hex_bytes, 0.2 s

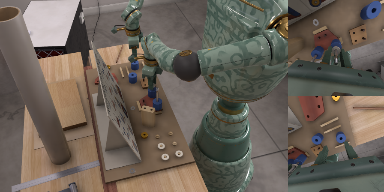R -72 845 1156, 1 100 1, -8 -1 100, 52. L 9 863 960, 0 100 0, 36 0 93, 27. Base. Camera 959, -2 70 72, 100 3 0

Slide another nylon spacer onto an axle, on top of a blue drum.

80080080080080080085D8037F389C800800800FFF800800800
